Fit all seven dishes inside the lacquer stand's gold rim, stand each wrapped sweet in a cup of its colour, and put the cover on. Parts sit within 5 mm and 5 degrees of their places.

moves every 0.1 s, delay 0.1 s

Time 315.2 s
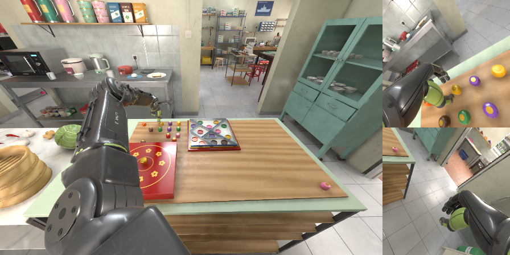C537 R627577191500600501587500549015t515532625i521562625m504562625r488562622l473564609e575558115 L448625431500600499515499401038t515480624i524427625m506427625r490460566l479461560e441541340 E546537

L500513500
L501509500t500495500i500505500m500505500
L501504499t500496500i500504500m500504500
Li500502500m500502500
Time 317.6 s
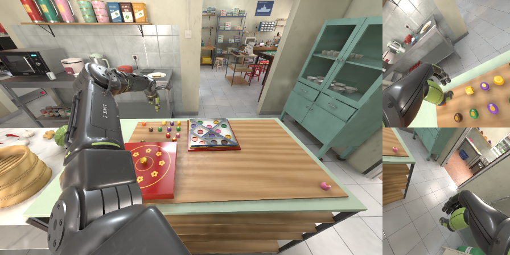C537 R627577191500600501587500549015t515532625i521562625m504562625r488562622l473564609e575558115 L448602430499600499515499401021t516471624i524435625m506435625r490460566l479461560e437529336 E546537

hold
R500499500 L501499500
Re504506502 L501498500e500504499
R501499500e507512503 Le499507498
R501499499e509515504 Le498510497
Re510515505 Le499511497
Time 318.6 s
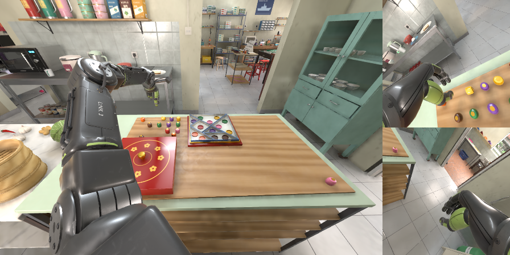C537 R627566191500600501587499549015t515532625i521562625m504562625r488562622l473564609e582558119 L449590431499600499515499401021t516471624i524435625m506435625r490460566l479461560e436526334 E546537

Re510513506 L500500499e500511498
R501500500e508509504 Le500508498
Re505506503 L500500500
hold
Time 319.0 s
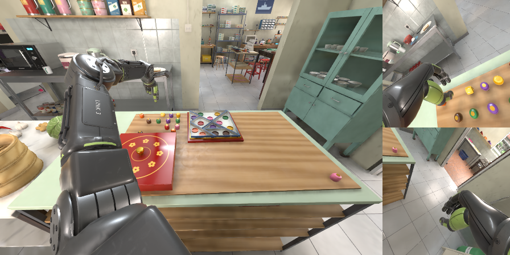C537 R627560191500600501587500549015t515532625i521562625m504562625r488562622l473564609e585556121 L448584430499600499515499401021t516471624i524435625m506435625r490460566l479461560e436524333 E546537

hold
L501499500
L501495499
L500490499
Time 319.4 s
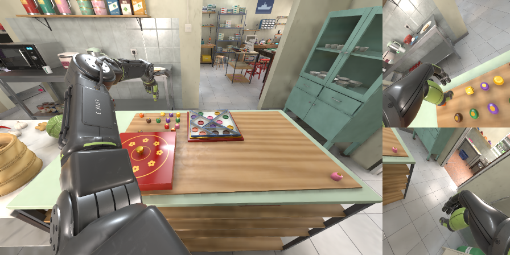C537 R627559191500600501587500549015t515532625i521562625m504562625r488562622l473564609e585556121 L448583431499600499515499401021t516471624i524435625m506435625r490460566l479461560e436523333 E546537

L500488499
L501488500
L501492500
hold
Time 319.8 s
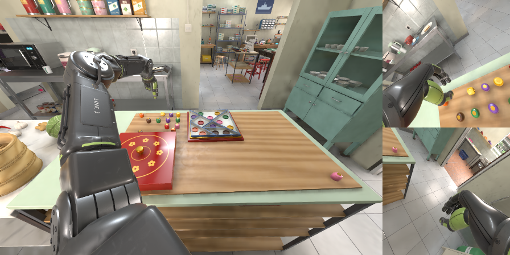C537 R627559191500600501587500549015t515532625i521562625m504562625r488562622l473564609e585556121 L449579431499600499515499401021t516471624i524435625m506435625r490460566l479461560e437522333 E546537

hold
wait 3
L500500500
hold
hold
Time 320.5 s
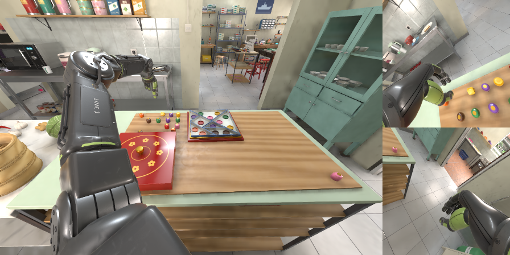C537 R627559191500600501587500549015t515532625i521562625m504562625r488562622l473564609e585556121 L448579431499600499515499401021t516471624i524435625m506435625r490460566l479461560e437522333 E546537

hold
L500499500
L498499500501499499500
L495499500
L492498500502498498500
L488497501502498497500
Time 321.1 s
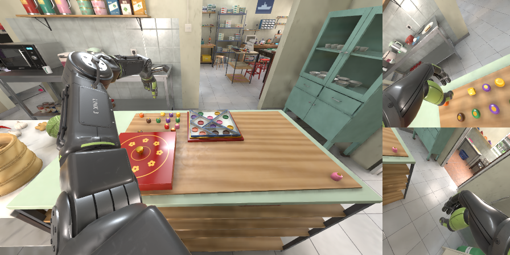C537 R627559191500600501587500549015t515532625i521562625m504562625r488562622l473564609e585556121 L447579431501600500516500401021t516471624i524435625m506435625r490460566l479461560e435523332 E546537

L486497501503497495500
L483499501504496494500
L482500501504496494500
L481503501504496493500
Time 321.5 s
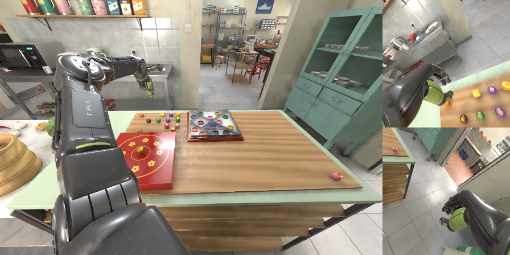C537 R627559191500600501587500549015t515532625i521562625m504562625r488562622l473564609e585556121 L440579432508600505521504402021t516471624i524435625m506435625r490460566l479461560e428525330 E546537

L482505501505496492500e479515493
L484508501505495491500e478519493
L487510502505496490500e480522493
L492513503505496489500e483525495
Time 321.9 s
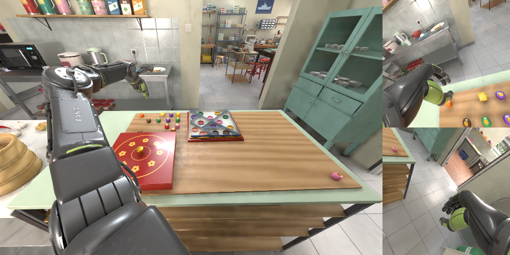C537 R627560191500600501587500549015t515532625i521562625m504562625r488562622l473564609e585556121 L433581433520597513528507404021t516471624i524435625m506435625r490460566l479461560e420533327 E546537

L498516503506497488500e484527495
L506517505506498488500e488530498
L515516507506499487500e492533499
L524516508506500486500e496535502
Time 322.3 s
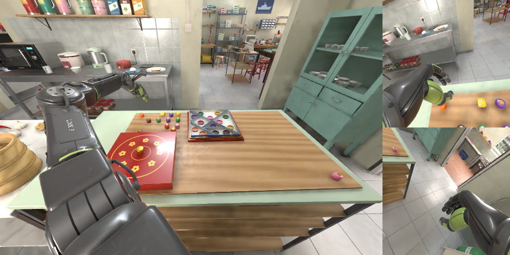C537 R627559191500600501587500549015t515532625i521562625m504562625r488562622l473564609e585556121 L434588435537590522534509406021t516471624i524435625m506435625r490460566l479461560e415546326 E546537

L534514510506501485500
L544509511507502485500e507533507
L552504511507503486500e512529508
L560499510507505487500e518528512
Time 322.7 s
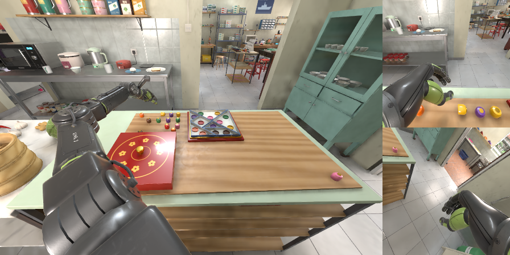C537 R627559191500600501587500549015t515532625i521562625m504562625r488562622l473564609e585556121 L451592439556577529534511407021t515471624i524435625m506435625r490460566l479461560e417560328 E546537

L567495509507507489500e523526512
L570494506506508492500e527521514
L572498501503509497500e530515515
L572503496502510503500e532512515
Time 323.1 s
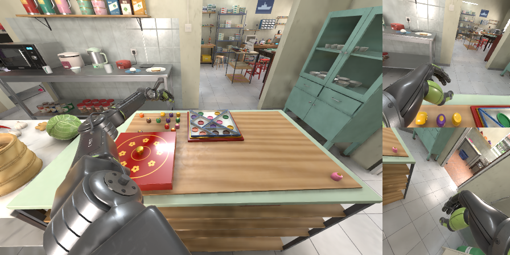C537 R627559191500600501587500549015t515532625i521562625m504562625r488562622l473564609e585556121 L480590442569566529526515404021t515471624i524435625m506435625r490460566l479461560e429570335 E546537

L571501493502511507500e533507514
L570497491503512509500e534500514
L565495489503512512500e534495513
L558498487503511517500e534494511
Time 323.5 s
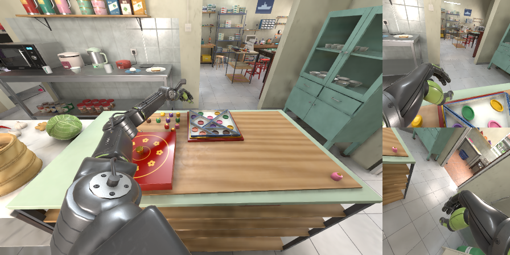C537 R627559191500600501587500549015t515532625i521562625m504562625r488562622l473564609e585556121 L510590439566573520507520402021t515471624i524435625m506435625r490460566l479461560e444570341 E546537

R500500499 L549500486504509520500e531491510
L541497487505508520500e529488509
L534492489506508520500e527485507
L529488491507506519500e524483505
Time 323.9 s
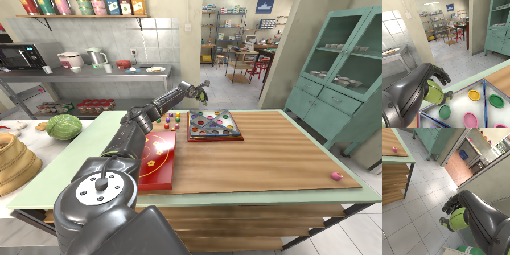C537 R627559191500600501587500549015t515532625i521562625m504562625r488562622l473564609e585556120 L529590433545588517487525404021t515471624i524435625m506435625r490460566l479461560e456566344 E546537

L524485493507505517500e523485504
L520483494507504515500e520484503
L515483495507502513500
L511483497506501511500
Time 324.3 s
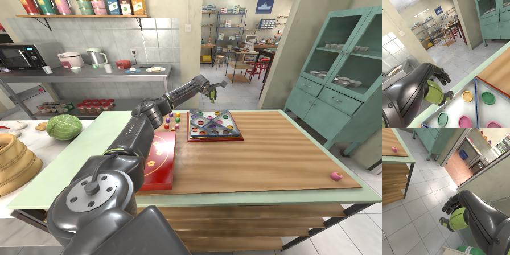C537 R627560191500600501587500549015t515532625i521562625m504562625r488562622l473564609e585556121 L539584430523594525474531409021t515471624i524435625m506435625r490460566l479461560e465559346 E546537

L508485497505501508500
L505488498504501506500e507490501
L503492499503501504500
hold
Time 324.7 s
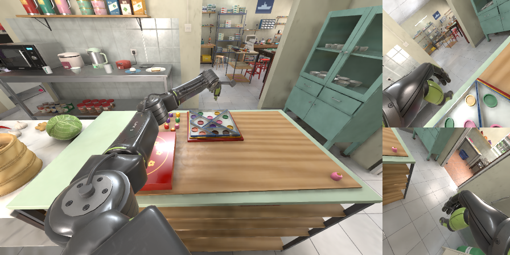C537 R627560191500600501587500549015t515532625i521562625m504562625r488562622l473564609e585556120 L542579430513594531469534411021t515471624i524435625m506435625r490460566l479461560e468555346 E546537

L500498499500500501500
hold
hold
hold
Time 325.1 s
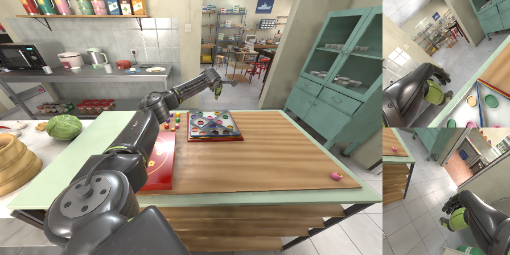C537 R627560191500600501587500549015t515532625i521562625m504562625r488562622l473564609e585556120 L542578430511594532468534412021t515471624i524435625m506435625r490460566l479461560e469555346 E546537

hold
hold
L498499500
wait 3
L499507500
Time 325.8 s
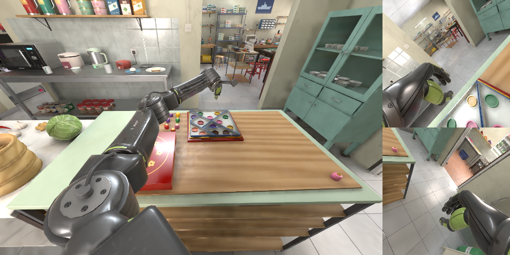C537 R627560191500600501587500549015t515532625i521562625m504562625r488562622l473564609e585556120 L542578430511594532468534412021t515471624i524435625m506435625r490460566l479461560e469555346 E546537

L499517499
L499527499
L499533500501500500500
L499529500
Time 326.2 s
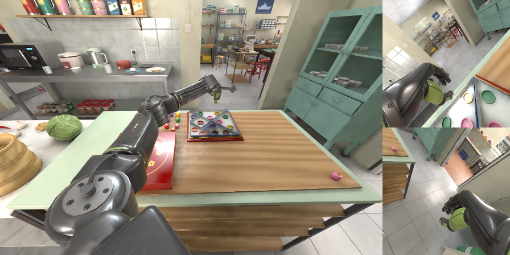C537 R627560191500600501587500549015t515532625i521562625m504562625r488562622l473564609e585556120 L541589430511594532468534412021t515471624i524435625m506435625r490460566l479461560e467560346 E546537

L500521500
L500510500
hold
hold
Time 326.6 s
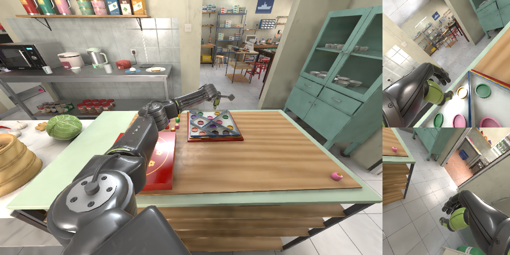C537 R627560191500600501587500549015t515532625i521562625m504562625r488562622l473564609e585556120 L542595430511594533468535412021t515471624i524435625m506435625r490460566l479461560e467563345 E546537

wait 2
L491500499499499500500t500508500i500492500m500492500
L481500499498497500500
L467501500496495501500
L456502500495493501500e472495499
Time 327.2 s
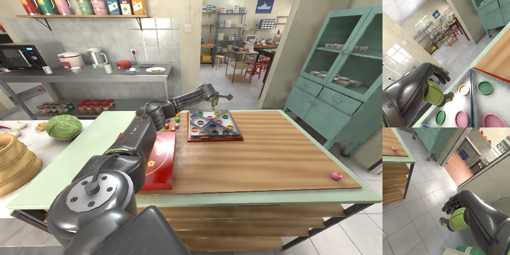C537 R627560191500600501587500549015t515532625i521562625m504562625r488562622l473564609e584556120 L536595430510595531471533410035t515478624i524428625m507428625r490460566l479461560e462562345 E546537

L448502499494492501500e466493497
L445502499494492501500
L444502500494491501500
L445502500493491501500
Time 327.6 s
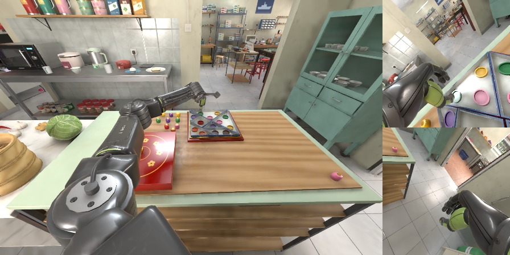C537 R627560191500600501587500549015t515532625i521562625m504562625r488562622l473564609e585556121 L514596429505597524481525405037t515479624i524427625m507427625r490460566l479461560e447560343 E546537

L445502500493491501500
L445502500494491501500
L445502499494491501500
L445502499493491501500
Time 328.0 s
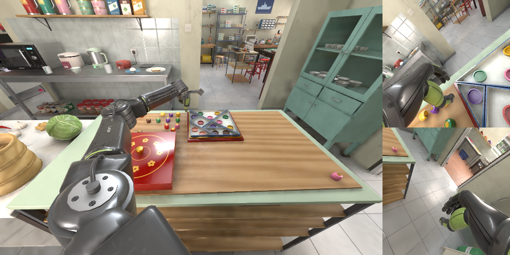C537 R627559191500600501587500549015t515532625i521562625m504562625r488562622l473564609e585556120 L490598429501599515494515401037t515479624i524427625m507427625r490460566l479461560e436559339 E546537

L444502500493491500500
L445502500494491500500
L448502500494492500500
L452502500494492500500
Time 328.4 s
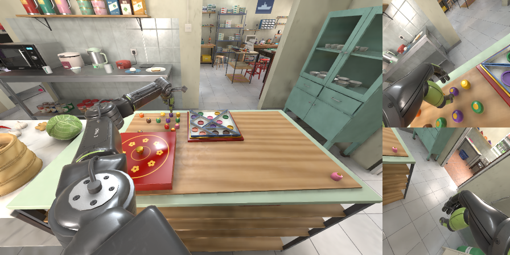C537 R627559191500600501587500549015t515532625i521562625m504562625r488562622l473564609e585556121 L466599429500600506507506400037t515479624i524427625m507427625r490460566l479461560e428558336 E546537

L463501500496494500500
L476500499498496500500
L489500499499498500500
hold
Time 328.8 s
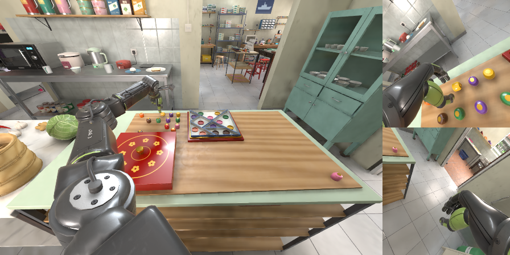C537 R627559191500600501587500549015t515532625i521562625m504562625r488562622l473564609e585556121 L452600429500600500515500401037t515479624i524427625m506427625r490460566l479461560e425557334 E546537

L501499500
hold
hold
hold
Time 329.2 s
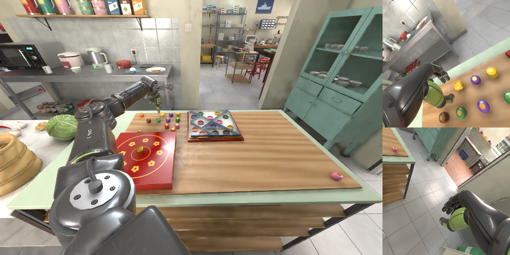C537 R627559191500600501587500549015t515532625i521562625m504562625r488562622l473564609e585556121 L452600429500600500515500401037t515479624i524427625m506427625r490460566l479461560e425557334 E546537

hold
L501499500
L502499500
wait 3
L504500501499502503500
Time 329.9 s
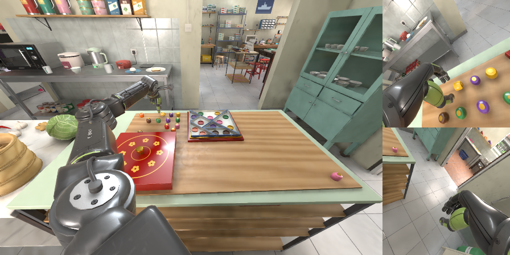C537 R627559191500600501587500549015t515532625i521562625m504562625r488562622l473564609e585556121 L452600429500600500515500401037t515479624i524427625m506427625r490460566l479461560e425557334 E546537

L507500502499504508500
L512501503499506513500
L513502503498507515500
L512502503499506513500
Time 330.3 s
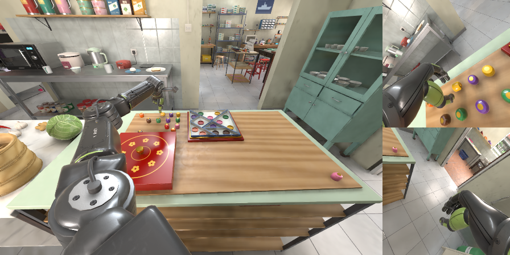C537 R627559191500600501587500549015t515532625i521562625m504562625r488562622l473564609e585556121 L455601430484599499507500400037t515479624i524427625m506427625r490460566l479461560e431558338 E546537

L509501502499504510500
L505500501500503506500e506496504
Le501495501
L499499499500500500500
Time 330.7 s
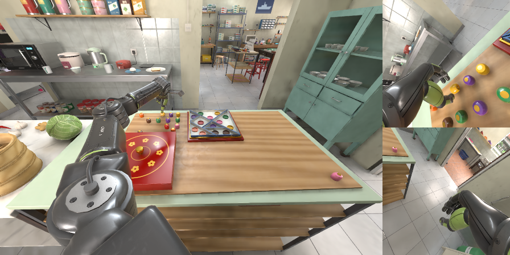C537 R627559191500600501587500549015t515532625i521562625m504562625r488562622l473564609e585556120 L457601431474597499503500400037t515479624i524427625m506427625r490460566l479461560e434557339 E546537

hold
hold
hold
L501499500500500503500
L501500499500501508500
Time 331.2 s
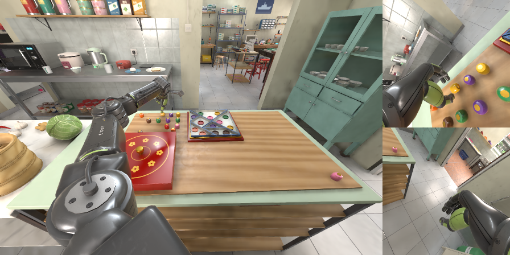C537 R627560191500600501587500549015t515532625i521562625m504562625r488562622l473564609e585556120 L457601431474597499503500400037t515479624i524427625m506427625r490460566l479461560e435557339 E546537

L503502499500502513500
L503503499500502516500
L503504499500502517500
L503506499500502516500
